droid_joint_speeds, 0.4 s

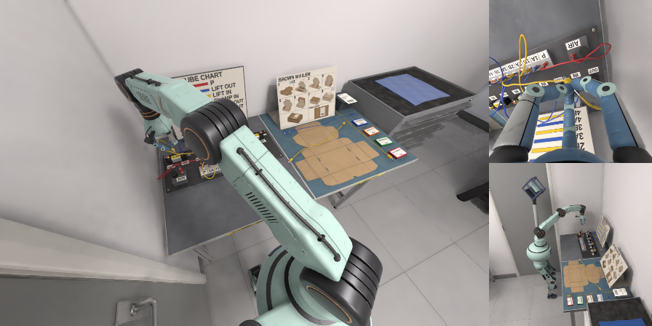R joints -29 52 44 -3 83 -13, 574 314 214, -5 -4 -100, 74 67 -7, 0, tips 0 -2 139, 10 3 143, -10 3 143. Torso joints 315. Base. Head -20 53. Camera 39 185 709, 56 -21 -80, -34 -94 0

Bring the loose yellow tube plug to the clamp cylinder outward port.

[0.11, -0.26, 0.87, 0.49, -1.66, -0.51, 0.81, 0.000, 0.000, 0.000, 0.000, 0.000, 0.000, 0.000, 0.000, 0.000, 0.000, 0.000, 0.000, 0.000, 0.00, 0.00]
